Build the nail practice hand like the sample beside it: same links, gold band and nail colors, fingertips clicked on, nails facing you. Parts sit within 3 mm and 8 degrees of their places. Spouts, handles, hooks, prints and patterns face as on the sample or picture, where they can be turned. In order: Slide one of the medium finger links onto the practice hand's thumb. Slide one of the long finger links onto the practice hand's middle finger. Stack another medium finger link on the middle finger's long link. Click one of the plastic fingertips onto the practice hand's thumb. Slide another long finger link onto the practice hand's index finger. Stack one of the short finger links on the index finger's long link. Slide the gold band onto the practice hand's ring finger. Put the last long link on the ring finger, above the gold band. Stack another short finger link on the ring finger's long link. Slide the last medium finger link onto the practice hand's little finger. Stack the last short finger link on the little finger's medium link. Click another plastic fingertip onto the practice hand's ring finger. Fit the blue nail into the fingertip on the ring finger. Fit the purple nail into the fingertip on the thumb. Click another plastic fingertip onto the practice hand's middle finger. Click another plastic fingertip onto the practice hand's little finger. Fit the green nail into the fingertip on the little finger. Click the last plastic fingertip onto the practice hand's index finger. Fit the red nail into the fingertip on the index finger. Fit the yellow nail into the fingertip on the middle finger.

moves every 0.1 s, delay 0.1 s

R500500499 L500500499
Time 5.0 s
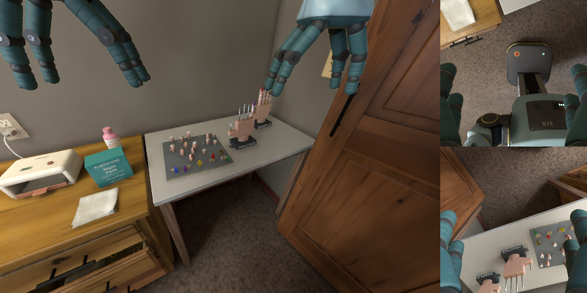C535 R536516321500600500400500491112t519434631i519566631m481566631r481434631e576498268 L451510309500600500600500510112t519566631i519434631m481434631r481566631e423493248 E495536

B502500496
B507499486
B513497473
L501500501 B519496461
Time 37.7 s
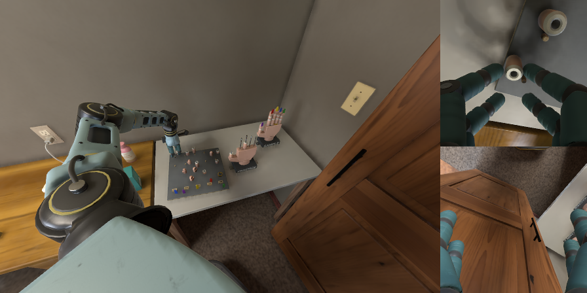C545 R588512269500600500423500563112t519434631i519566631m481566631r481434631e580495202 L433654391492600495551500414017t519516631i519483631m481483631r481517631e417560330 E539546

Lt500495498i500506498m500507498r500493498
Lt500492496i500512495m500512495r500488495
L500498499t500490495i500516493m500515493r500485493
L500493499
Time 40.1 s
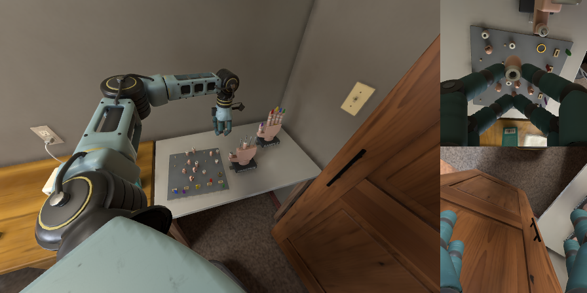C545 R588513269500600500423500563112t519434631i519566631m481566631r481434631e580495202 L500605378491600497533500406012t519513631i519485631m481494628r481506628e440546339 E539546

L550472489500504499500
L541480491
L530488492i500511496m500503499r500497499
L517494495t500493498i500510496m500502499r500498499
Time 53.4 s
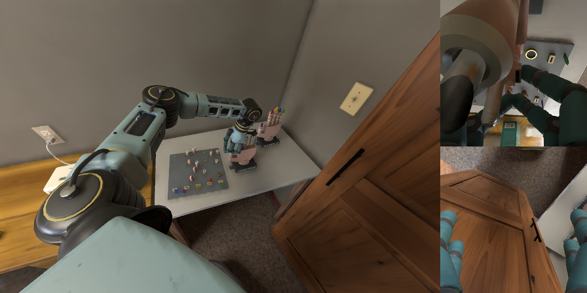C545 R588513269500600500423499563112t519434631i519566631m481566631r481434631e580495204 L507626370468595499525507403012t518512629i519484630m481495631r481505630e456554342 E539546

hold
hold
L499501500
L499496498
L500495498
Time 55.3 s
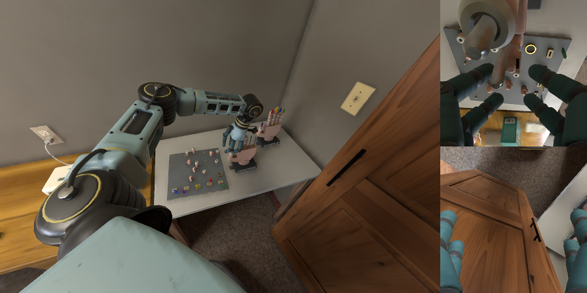C545 R588512269499600500423500563112t519434631i519566631m481566631r481434631e580495202 L506620368468595498525507403032t518522630i519474631m481480631r481520631e455552341 E539546

L476489499499496500500
L464502500499494500500e471499498
L454513501498492499500e463503496
L448525501498491499500e461506494
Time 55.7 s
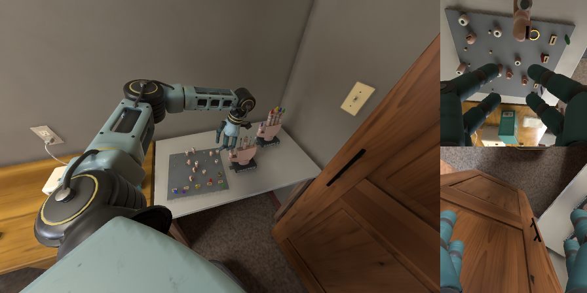C545 R588512269499600500423500563112t519434631i519566631m481566631r481434631e580495202 L498617368468595496530506405028t518522631i519478631m481478631r481522631e447550341 E539546

L445533500497490499500e461510492
L445537500497489499500
L446539500498489499500
L448540500498489499500
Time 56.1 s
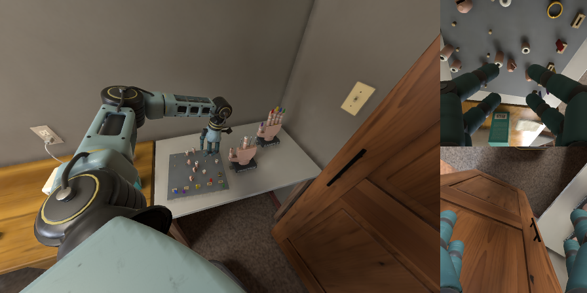C545 R588512269499600500423500563112t519434631i519566631m481566631r481434631e580495202 L479628369471595489541502409028t518522631i519478631m481478631r481522631e433552338 E539546

L453541500498490499500
L465536500499493499500
L479528500500496499500
L490517499
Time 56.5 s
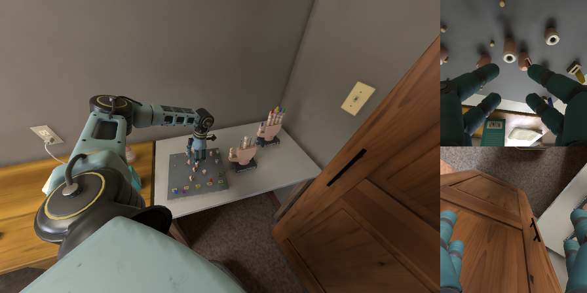C545 R588512269500600500423500563112t519434631i519566631m481566631r481434631e580495202 L465642369474595484551500414027t518522631i519478631m481478631r481522631e425557334 E539546

hold
hold
hold
hold
L500504499t501499500i500503499m500504499r500496499
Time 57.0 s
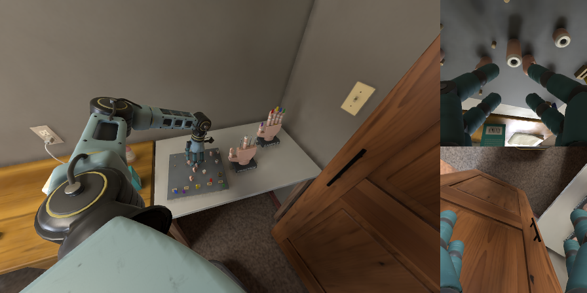C545 R588512269500600500423500563112t519434631i519566631m481566631r481434631e580495202 L463645369474595484552500414027t518522631i519478631m481478631r481522631e424558334 E539546

L500508499500500501500t501495499i500508498m500509497r500491497
L500512498t500500501i500501500m500501500r500499500
L501511498m500498501r500502501
L500508498
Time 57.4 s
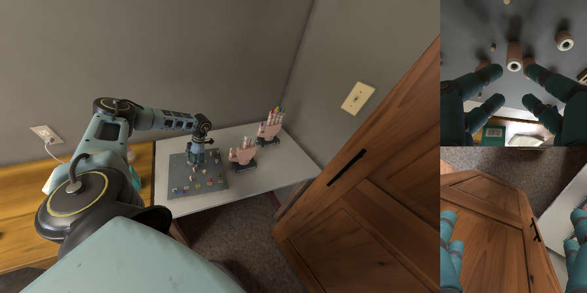C545 R588512269500600500423500563112t519434631i519566631m481566631r481434631e580495202 L463648369473595484552500414020t519519630i519482630m481483630r481517630e425559335 E539546

L500503499t500501500
hold
Lm500499500
hold
hold
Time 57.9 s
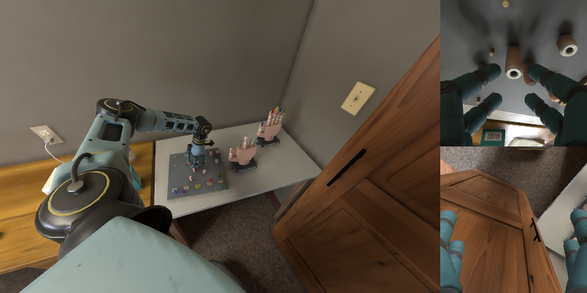C545 R588512269500600500423500563112t519434631i519566631m481566631r481434631e580495202 L463650369473595484552500414025t518521631i519479631m481479631r481521631e426559335 E539546

L500500499t500495500i500504501m500506500r500495500
L500501499
Lt500495500i500504500r500495500
Lt500495500i500506500m500505500r500495500
L500500498t500497499i500505498m500505498r500495498
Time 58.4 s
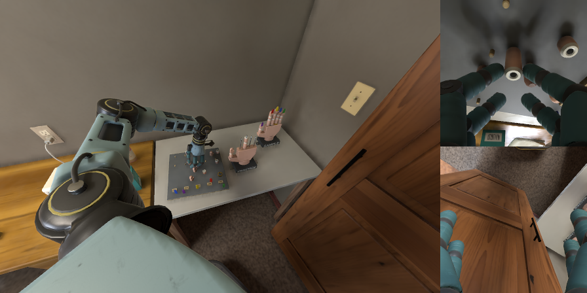C545 R588512269500600500423500563112t519434631i519566631m481566631r481434631e580495202 L463650369473595484552500414017t518516631i519483631m481484631r481516631e426560335 E539546

Lt500493498i500511496m500511496r500489496
Lt500490495i500517493m500515493r500485493
L500498499m500513494
L500493499t500489496m500509496r500491496
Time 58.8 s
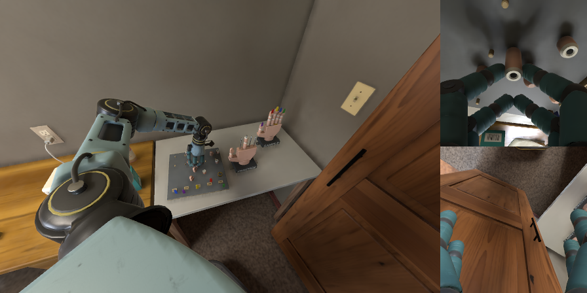C545 R588512269500600500423500563112t519434631i519566631m481566631r481434631e580495202 L463650369473595484552500414012t518514630i519485631m481494628r481506628e426560335 E539546

L502485499i500516494
L508473499t500490497
L516463500500502500500
L528455500500504500500
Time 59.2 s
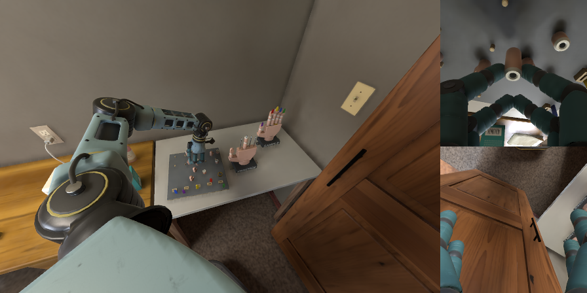C545 R588512269500600500423500563112t519434631i519566631m481566631r481434631e580495202 L464645369474595484551500414012t518514630i519485631m481494628r481506628e425558334 E539546

L538451501500506500500
L545450501500507501500e527485510
L548451501500507501500e533483511
L548451501500507500500
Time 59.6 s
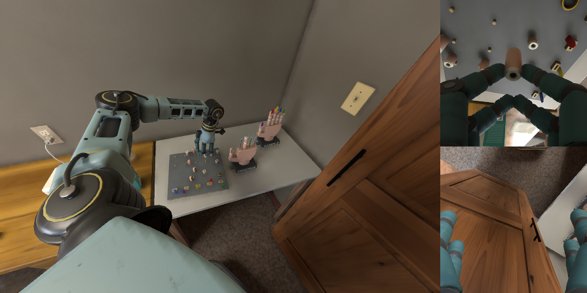C545 R588513269500600500423500563112t519434631i519566631m481566631r481434631e580495202 L477628370472595486545500411012t518514631i519485631m481494628r481506628e429555336 E539546

L548451501500507500500
L548451501500507500500t500491496m500507497r500493497
L548451501500507500500
L548452500500507500500
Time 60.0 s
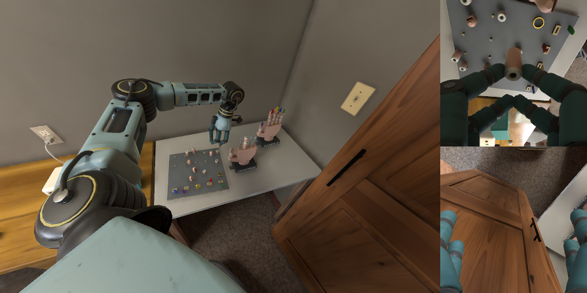C545 R588512269500600500423500563112t519434631i519566631m481566631r481434631e580495202 L494611371471595489537500407012t518514631i519485631m481494628r481506628e441549340 E539546

L548453500500507500500
L543461500500506500500
L537470500500505500500
L527486500
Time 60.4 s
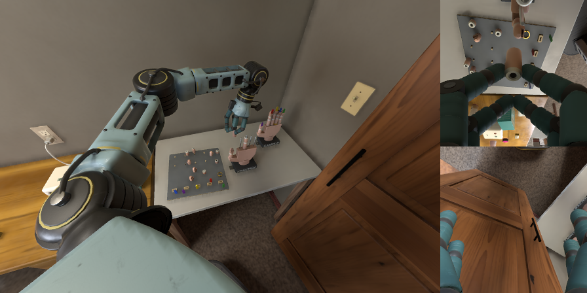C545 R588512269500600500423500563112t519434631i519566631m481566631r481434631e580495202 L510596371470595491530500405012t518514630i519486631m481494628r481506628e457543340 E539546

L518498499
L509503499
hold
hold
